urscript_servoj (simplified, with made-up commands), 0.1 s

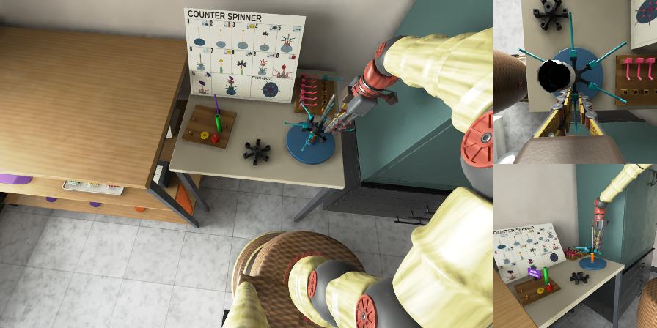R joints 2 -5 36 94 11 58 -106, 514 28 115, -4 16 -99, 99 14 -1, 13. Torso joints 4. Base. Camera 33 206 733, 41 10 -91, 24 -97 0
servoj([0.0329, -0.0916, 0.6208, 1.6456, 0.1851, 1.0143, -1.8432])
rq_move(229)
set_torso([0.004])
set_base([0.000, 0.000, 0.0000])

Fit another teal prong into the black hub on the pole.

servoj([0.0287, -0.0782, 0.6112, 1.6264, 0.1762, 1.0409, -1.9104])
rq_move(255)
